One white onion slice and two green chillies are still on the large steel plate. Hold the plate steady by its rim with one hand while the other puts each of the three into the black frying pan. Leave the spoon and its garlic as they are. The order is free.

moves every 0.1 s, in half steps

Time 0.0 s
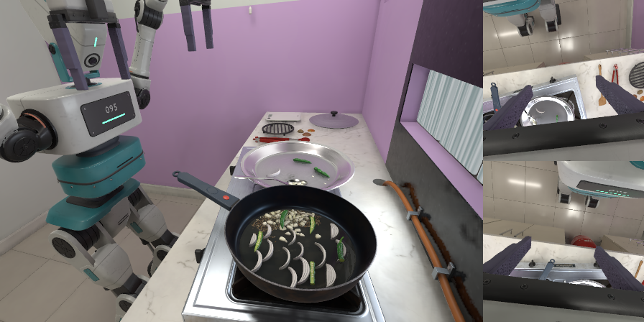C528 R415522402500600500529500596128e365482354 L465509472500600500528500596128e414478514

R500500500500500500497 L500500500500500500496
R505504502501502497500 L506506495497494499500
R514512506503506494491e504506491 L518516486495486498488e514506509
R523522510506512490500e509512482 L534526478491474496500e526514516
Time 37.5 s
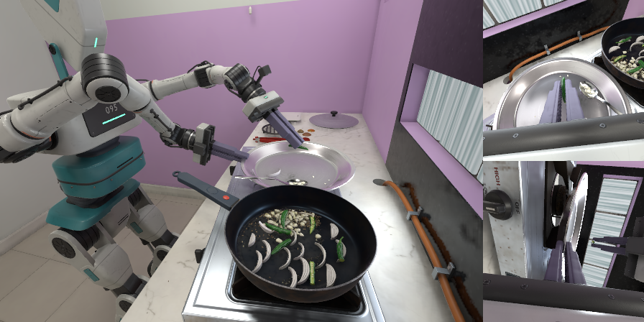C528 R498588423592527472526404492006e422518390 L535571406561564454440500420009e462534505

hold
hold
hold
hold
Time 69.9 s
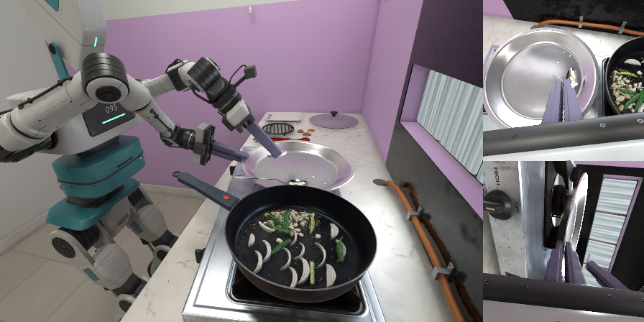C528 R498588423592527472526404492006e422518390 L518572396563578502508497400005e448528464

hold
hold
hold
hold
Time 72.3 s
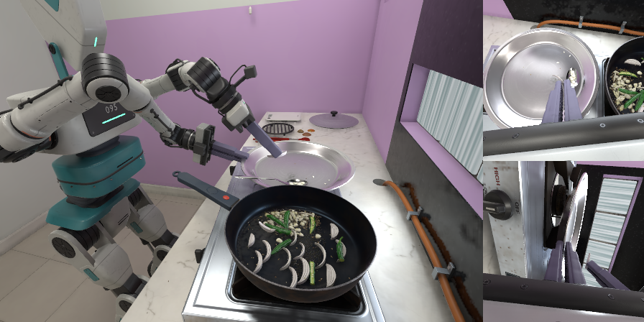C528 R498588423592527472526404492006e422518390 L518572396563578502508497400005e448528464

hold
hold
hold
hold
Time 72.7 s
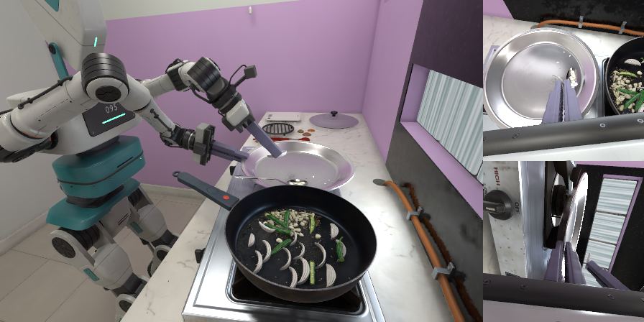C528 R498588423592527472526404492006e422518390 L518572396563578502508497400005e448528464

hold
hold
hold
L499500489501506497500
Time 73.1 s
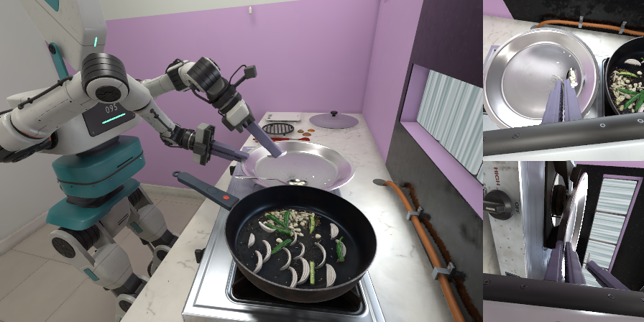C528 R498588423592527472526404492006e422518390 L518572396563578502508497400005e448528464

L499500476499514494500
L499500462498524492500
L498498454498530492500
L497498447497532490500
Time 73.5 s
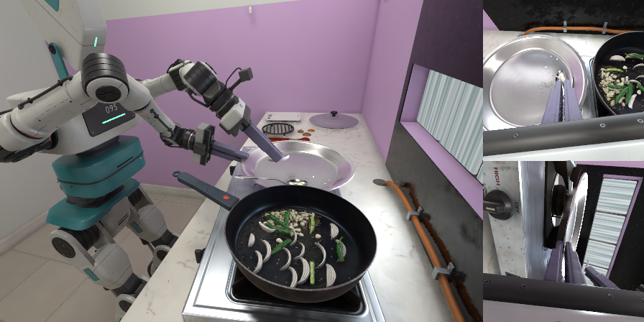C528 R498588423592527472526404492006e422518390 L518572388566574491491496400005e449528465

L498500445496532488500
L497500445497534490500
L497500445497534490500
L497498445494534489500
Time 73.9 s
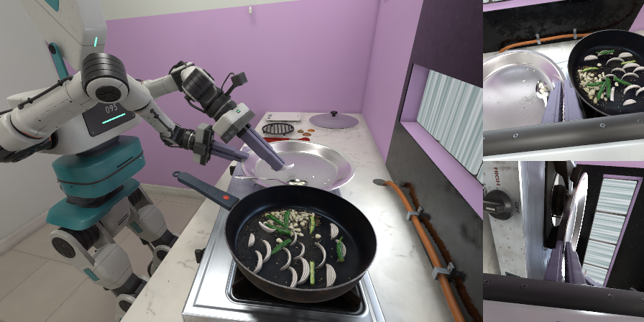C528 R498588423592527472526404492006e422518390 L518572378567569475469496405005e450530466

L495498446494534489500
L495498446497532490500
L495500446497532490500
L494502445496534488500
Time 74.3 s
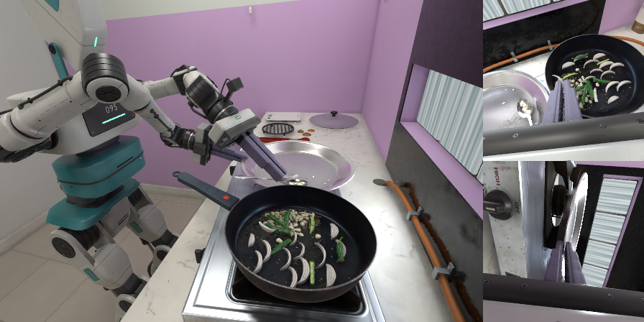C528 R498588423592527472526404492006e422518390 L517572366564564456446497416005e451533467

L495506446497534490500
L497514450498528492500
L499528458496522493500
L503542471497512495500
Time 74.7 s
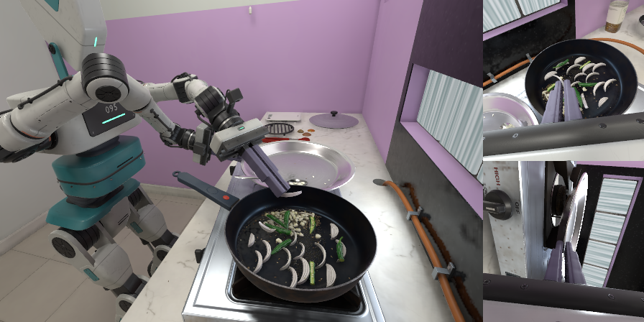C528 R498588423592527472526404492006e422518390 L516576353555558440427500432005e450539463

L510550484499504498500
L510544488
L505534493500500500511
L504518498
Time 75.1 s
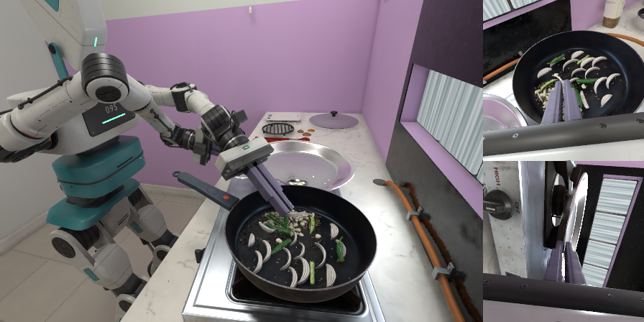C528 R498588423592527472526404492006e422518390 L518585350555557439425500433005e448546459

hold
hold
hold
hold
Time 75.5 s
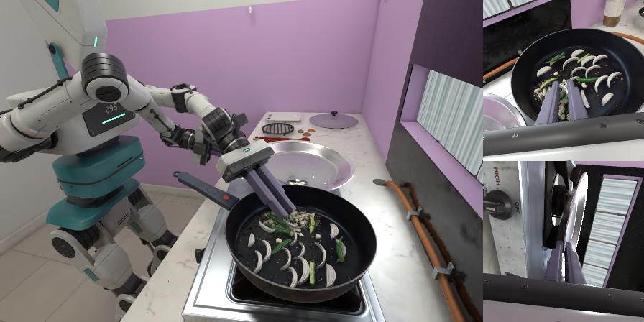C528 R498588423592527472526404492006e422518390 L518586350555557439425501433016e448546459

hold
hold
hold
hold
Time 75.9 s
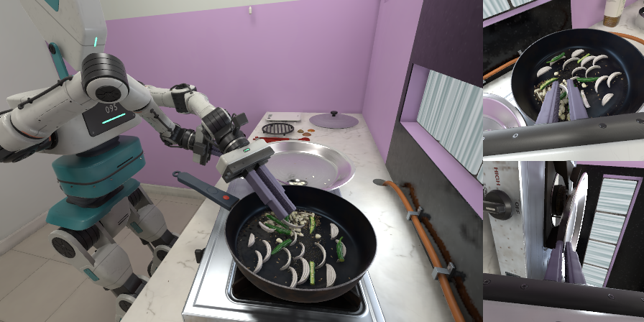C528 R498588423592527472526404492006e422518390 L518586350555557439425501433016e448546459

hold
hold
hold
hold
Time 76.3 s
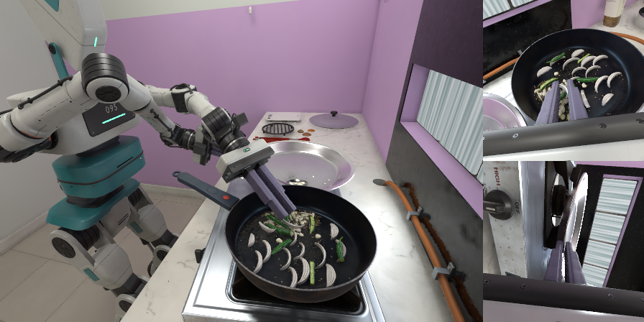C528 R498588423592527472526404492006e422518390 L518586350555557439425501433016e448546459

hold
hold
hold
hold
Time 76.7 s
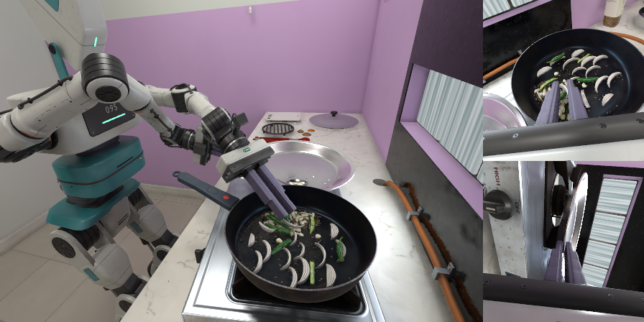C528 R498588423592527472526404492006e422518390 L518586350555557439425501433016e448546459

hold
hold
hold
hold
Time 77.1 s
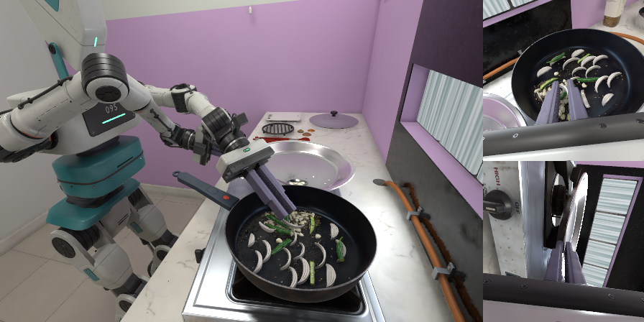C528 R498588423592527472526404492006e422518390 L518586350555557439425501433016e448546459

hold
hold
hold
hold
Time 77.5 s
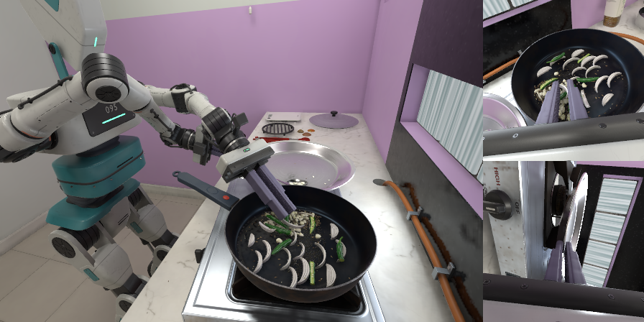C528 R498588423592527472526404492006e422518390 L518586350555557439425501433016e448546459

hold
hold
hold
hold
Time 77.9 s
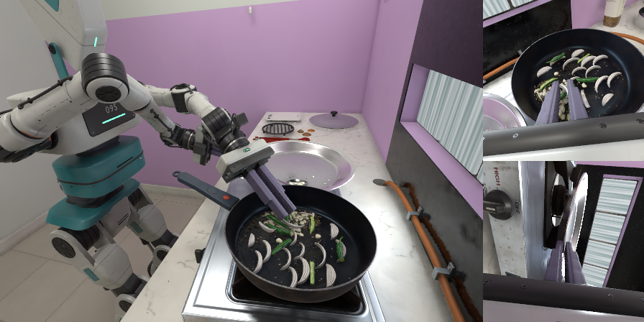C528 R498588423592527472526404492006e422518390 L518586350555557439425501433016e448546459

hold
hold
hold
hold
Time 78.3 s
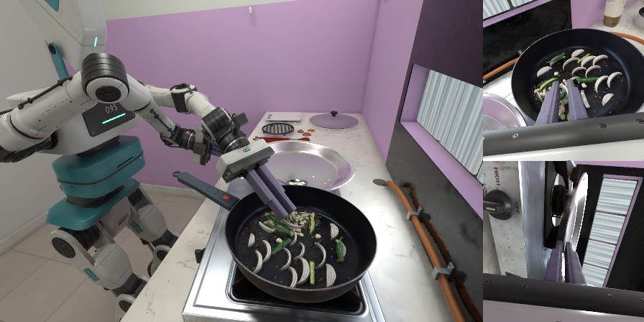C528 R498588423592527472526404492006e422518390 L518586350555557439425501433016e448546459

hold
hold
hold
hold
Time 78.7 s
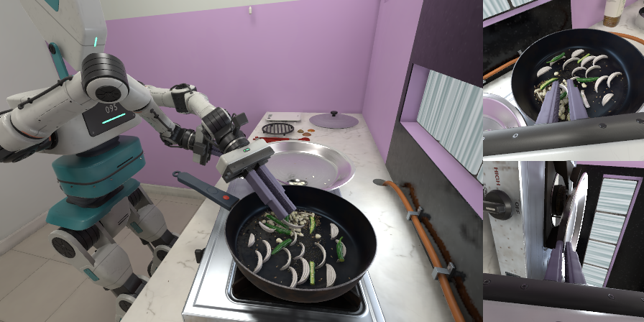C528 R498588423592527472526404492006e422518390 L518586350555557439425501433016e448546459

hold
hold
hold
hold
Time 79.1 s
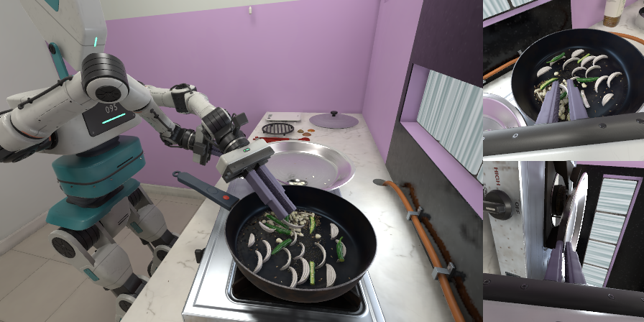C528 R498588423592527472526404492006e422518390 L518586350555557439425501433016e448546459

hold
hold
hold
hold
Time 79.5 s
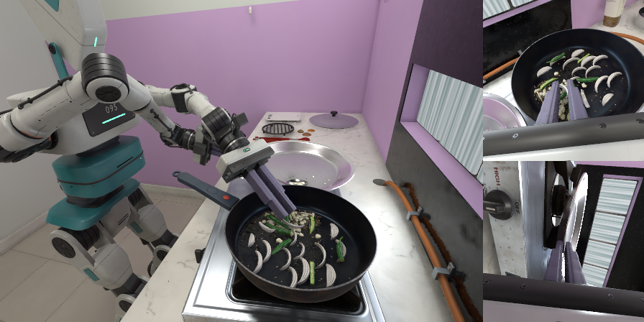C528 R498588423592527472526404492006e422518390 L518586350555557439425501433016e448546459

hold
hold
hold
hold
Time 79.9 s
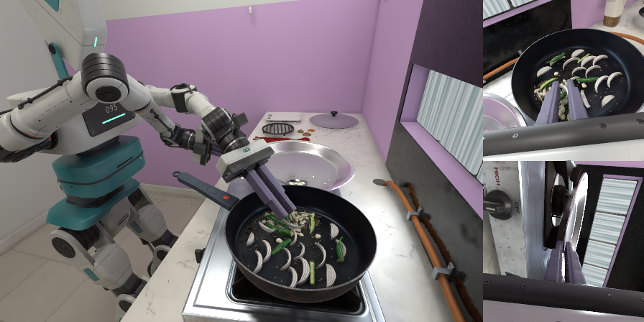C528 R498588423592527472526404492006e422518390 L518586350555557439425501433016e448546459

hold
hold
hold
R500498500499500498522 L497480504
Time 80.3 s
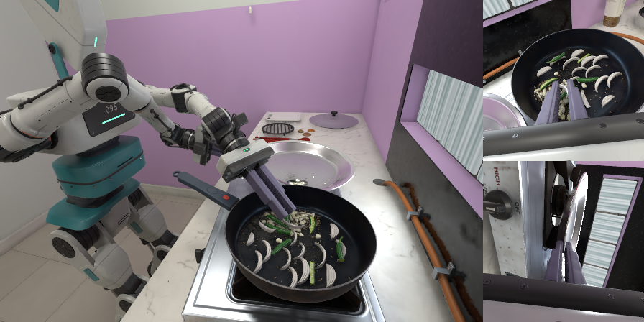C528 R498588423592527472526404492006e422518390 L518586350555557439425501433016e448546459

L493458508500500500506
L491440518
L491432530500500500517
L483434549501502502500
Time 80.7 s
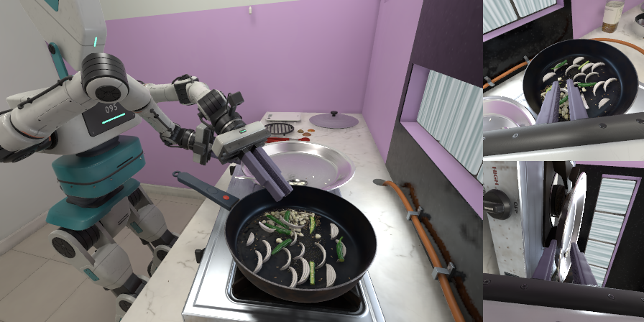C528 R498588423592526472525403492028e422518390 L516574354555557439425501433016e451539465

R496502500 L474442567505504504529e530444579
R482496505 L472452580505506506500e527452592
R467490510500500500504 L467464585505506506511
R458486510 L467470585505506506500
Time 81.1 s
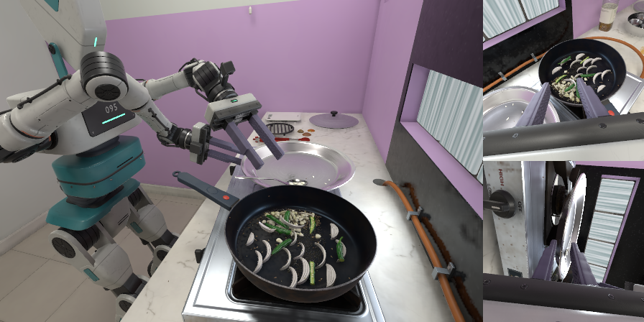C528 R495587424592526472525403492028e422516390 L511563368552560439424500436054e458529485

R450482508500500500513 L471474578505506506505
R442478501 L477480559505506504500
R439474495500500500504 L483488540504504503500
R450478494 L492496520
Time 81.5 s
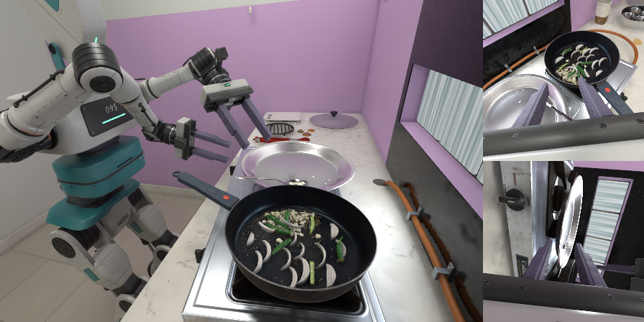C528 R482582425593526473525404493045e419512390 L504558385547563439421500439061e459525499

R466484495 L498500505
R483492498
hold
R500500500 L500500500
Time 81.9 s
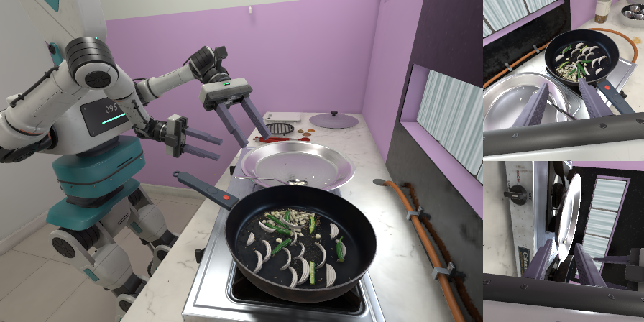C528 R477580424593526473525404493045e418510389 L504558385547564439421500439061e459525500

hold
hold
hold
hold
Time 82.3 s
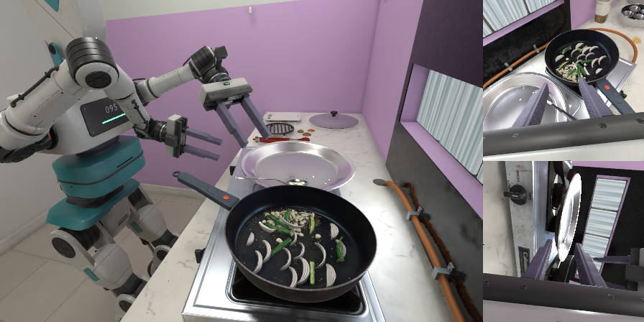C528 R477580424593526473525403493045e418510389 L504558385547564439421500439061e459525500

R501502502
hold
hold
hold
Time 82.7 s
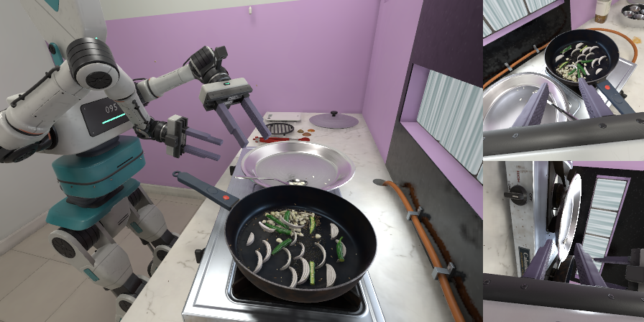C528 R477580424593526473525403493045e418510389 L504558385547564439421500439061e459525500

hold
hold
hold
hold
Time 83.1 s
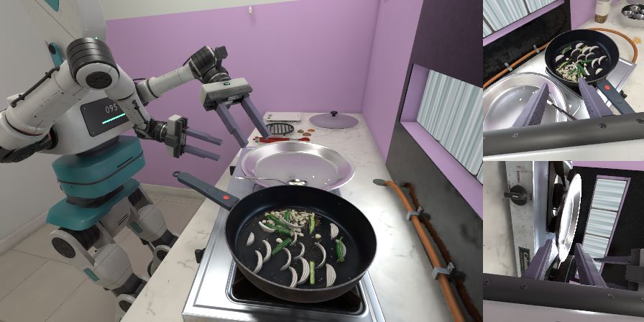C528 R477580424593526473525404493045e418510389 L504558385547564439421500439061e459525500

hold
hold
hold
hold
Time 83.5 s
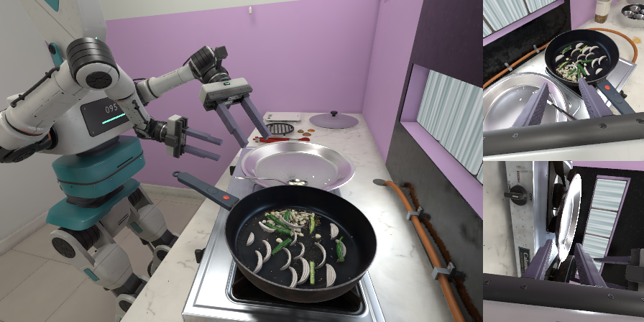C528 R477580424593526473525403493045e418510389 L504558385547564439421500439061e459525500

hold
hold
hold
hold
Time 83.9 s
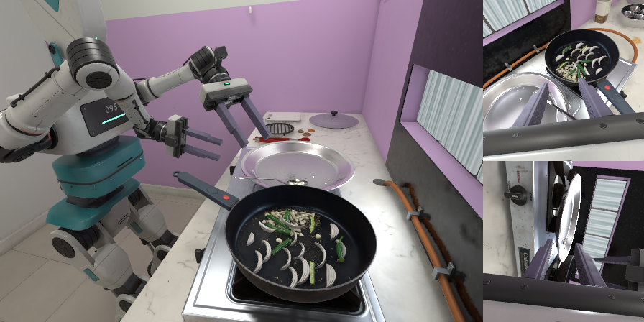C528 R477580424593526473525403493045e418510389 L504558385547564439421500439061e459525500

hold
hold
hold
hold
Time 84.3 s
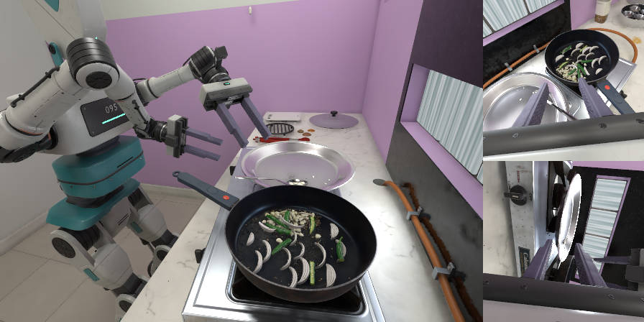C528 R477580424593526473525403493045e418510389 L504558385547564439421500439061e459525500

hold
hold
hold
hold
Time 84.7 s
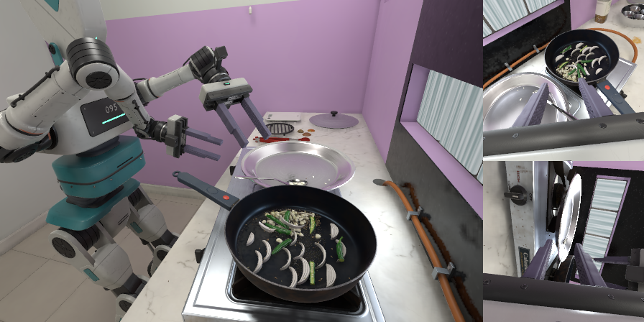C528 R477580424593526473525403493045e418510389 L504558385547564439421500439061e459525500

hold
hold
hold
hold
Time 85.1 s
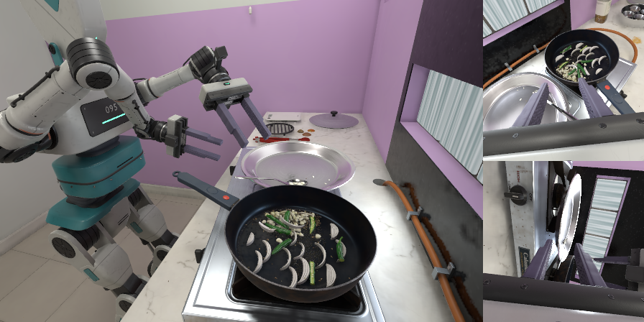C528 R477580424593526473525403493045e418510389 L504558385547564439421500439061e459525500

hold
hold
hold
hold
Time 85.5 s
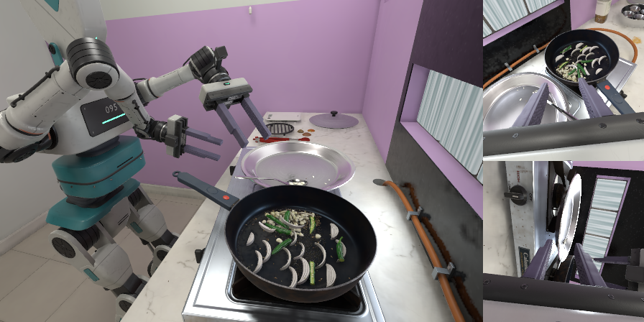C528 R477580424593526473525403493045e418510389 L504558385547564439421500439061e459525500

hold
hold
hold
hold
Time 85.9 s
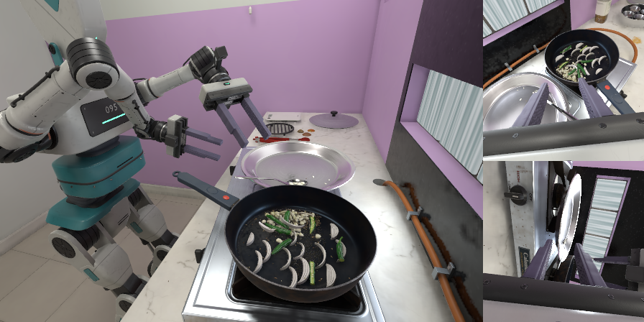C528 R477580424593526473525403493045e418510389 L504558385547564439421500439061e459525500

hold
hold
hold
hold
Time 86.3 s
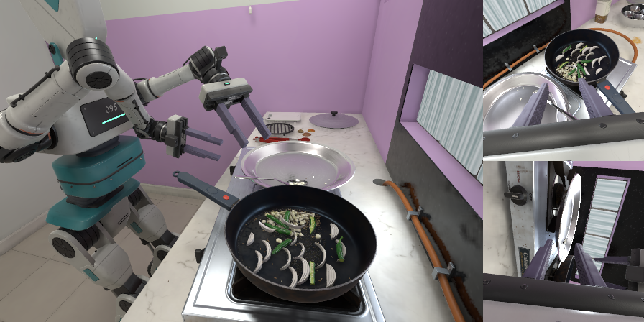C528 R477580424593526473525403493045e418510389 L504558385547564439421500439061e459525500

hold
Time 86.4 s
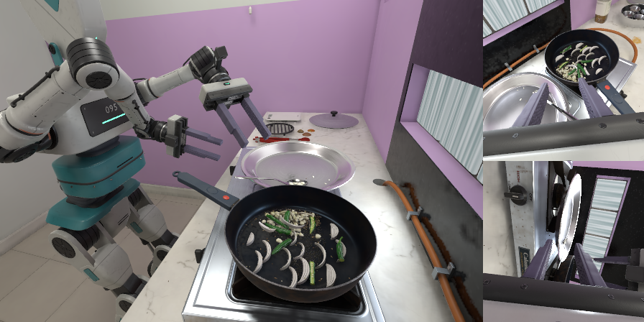C528 R477580424593526473525403493045e418510389 L504558385547564439421500439061e459525500

hold
hold
hold
hold
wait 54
done
